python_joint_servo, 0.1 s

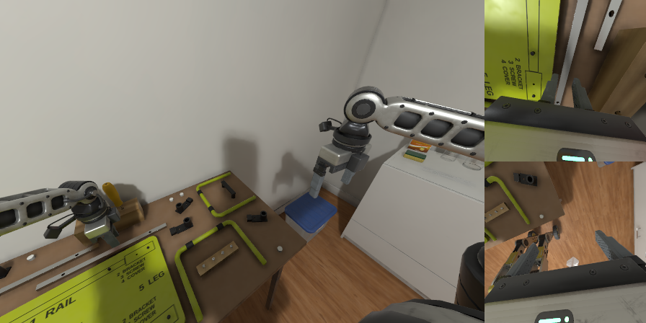R joints 67 93 -56 123 97 -99 31, 310 -390 271, 0 0 -100, 0 -100 0, 110. L joints 86 20 -121 50 -71 63 -54, 574 211 57, 0 0 -100, 99 17 0, 28. Torso joints 469. Base. Head -26 34. Camera 120 -38 562, 75 -36 -55, -43 -90 0
right.servo_j([1.177, 1.620, -0.977, 2.151, 1.695, -1.725, 0.548])
right.gripper.move(0.110)
left.servo_j([1.497, 0.356, -2.115, 0.879, -1.235, 1.094, -0.943])
left.gripper.move(0.028)
torso.move(0.469)
base.move(0.000, 0.000, 0.000)
head.move(-0.445, 0.586)

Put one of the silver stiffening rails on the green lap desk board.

right.servo_j([1.177, 1.618, -0.977, 2.150, 1.694, -1.725, 0.548])
left.servo_j([1.454, 0.335, -2.113, 0.830, -1.240, 1.073, -0.961])
